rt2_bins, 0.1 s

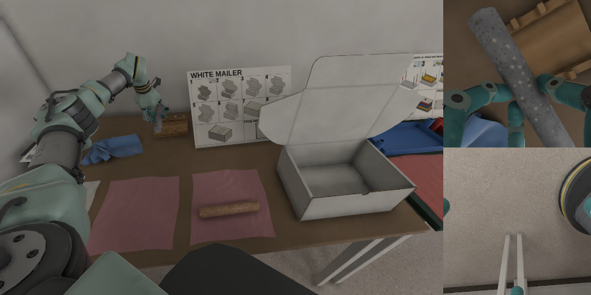R 172 -584 118, 0 0 -100, 0 100 0, 142, tips 0 -82 147, 71 41 147, -71 41 147. L 564 637 91, 23 13 -96, 64 -77 5, 23, tips 0 31 147, 10 -9 143, -12 -8 143. Base. Head 30 42. Camera 98 43 549, 64 37 -67, 50 -87 0

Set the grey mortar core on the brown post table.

0 128 128 128 128 128 128 0 128 128 128 128 128 128 128 128 128 118 121 131 128 128 133 241 128 128 128 128 128 128 128 128 128 128 128 128 128 128
